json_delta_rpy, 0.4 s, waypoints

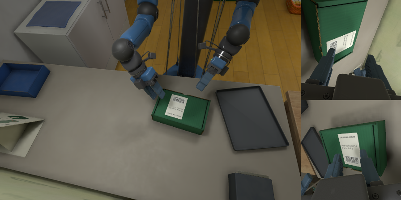R 564 -86 166, 21 55 -81, -7 -82 -57, 35. L 486 77 166, 66 -40 -63, 67 -6 74, 59. Base. Camera 877 20 719, -45 -20 -87, -26 96 -9

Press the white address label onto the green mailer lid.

{"right": {"position": {"x": -1.5, "y": -4.0, "z": 2.6}, "rotation": {"roll": 0.5, "pitch": 0.2, "yaw": 0.0}, "grip": 0.74}, "left": {"position": {"x": -0.3, "y": 4.7, "z": 2.1}, "rotation": {"roll": 0.1, "pitch": 0.0, "yaw": 0.1}, "grip": 0.74}, "base": {"forward": 0.2, "left": 0.0, "turn_left": 0.0}}
